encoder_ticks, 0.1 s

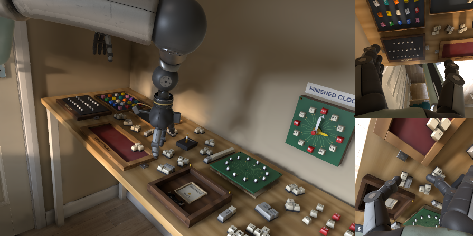R joints 83 38 -104 102 -71 -10 105, 497 -182 888, 2 2 -100, 67 74 3, 51, tips 0 -35 145, 23 103 129, 0 34 147, -23 103 129. L joints -37 137 27 117 -55 23 -120, 477 321 1082, 0 0 -100, 0 -100 0, 126, tips 0 76 145, 23 -74 147, 0 -74 147, -23 -74 147. Torso joints 810. Base. Camera 108 -833 1317, 52 76 -39, 85 -52 12
2998,2484,862,3209,1237,1940,3243,51,0,-35,145,23,103,129,0,34,147,-23,103,129,1632,3611,2356,3377,1418,2315,687,126,0,76,145,23,-74,147,0,-74,147,-23,-74,147,810,0,0,2048

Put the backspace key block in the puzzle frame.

2984,2517,867,3201,1243,1922,3357,52,0,-36,145,23,102,129,0,34,147,-23,102,129,1632,3612,2356,3377,1418,2316,687,126,0,76,145,23,-74,147,0,-74,147,-23,-74,147,810,0,0,2048
